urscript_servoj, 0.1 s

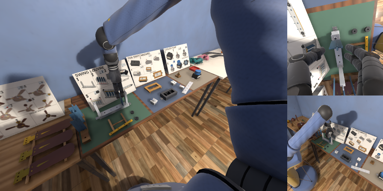R joints 131 11 -127 109 -51 28 -4, 696 32 152, 1 0 -100, -99 -15 -1, 61, tips 0 -42 177, 15 41 178, -15 41 178. Torso joints 565. Base. Camera 139 -22 589, 73 -17 -66, -23 -97 0
servoj([2.2813, 0.1937, -2.2230, 1.9027, -0.8908, 0.4954, -0.0709])
rq_move(153)
set_thumb([0.000, -0.042, 0.177])
set_index([0.015, 0.041, 0.178])
set_middle([-0.015, 0.041, 0.178])
set_torso([0.565])
set_base([0.000, 0.000, 0.0000])

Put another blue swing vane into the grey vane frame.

servoj([2.3333, 0.1933, -2.2209, 1.8934, -0.8895, 0.5547, -0.1358])
rq_move(151)
set_thumb([0.000, -0.043, 0.177])
set_index([0.015, 0.041, 0.179])
set_middle([-0.015, 0.042, 0.178])
set_base([0.000, 0.000, 0.0001])
